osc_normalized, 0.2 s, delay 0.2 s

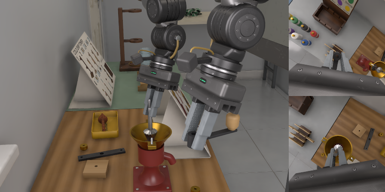R 475 -27 227, 31 20 -93, 55 -84 0, 11. L 478 296 317, 35 7 -94, 19 -98 0, 23. Base. Camera 683 793 618, -21 -90 -38, -97 24 -3

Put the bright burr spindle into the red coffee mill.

[-0.003, 0.000, -0.066, 0.000, 0.000, 0.000, 1.00, 0.000, 0.000, 0.000, 0.000, 0.000, 0.000, 1.00, 0.000, 0.000, 0.000]
